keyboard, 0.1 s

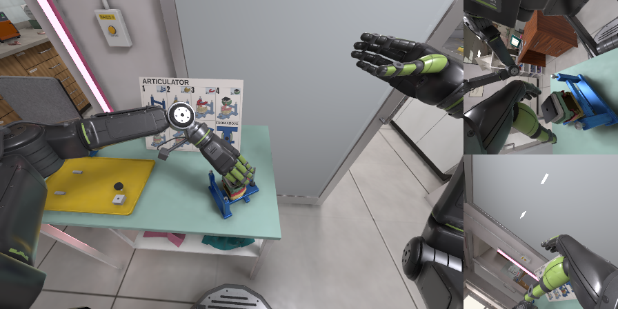R 257 109 353, -98 -10 16, 17 -12 98, 96, tips 15 -12 123, 21 106 124, 4 106 125, -13 107 122, -28 104 102. L 4 433 338, 44 85 29, -56 0 83, 91, tips 15 6 124, 21 -99 126, 4 -100 125, -12 -100 122, -28 -99 105. Base. Camera 569, 0 73 69, 100 0 0

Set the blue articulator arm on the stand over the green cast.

L> r16 x1
